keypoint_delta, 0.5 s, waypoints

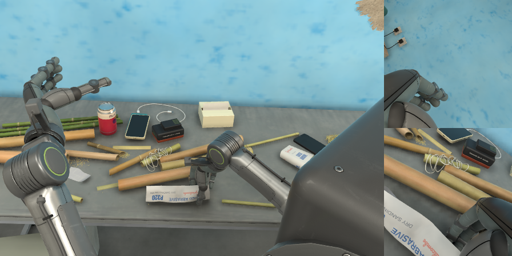R 60 818 815, -7 97 -21, -25 19 95, 32, tips 18 31 148, 25 81 150, 5 80 148, -15 82 144, -33 83 130. L -215 349 679, 50 -15 85, 86 0 -50, 114, tips 18 13 147, 25 -124 148, 5 -124 149, -15 -125 145, -33 -123 122. Camera 1641, 3 57 82, 100 -5 0

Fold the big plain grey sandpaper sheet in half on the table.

R505484485493511526488496543t500495500i500503500m500507501r500503500l500505500 L500500500500500500500500500
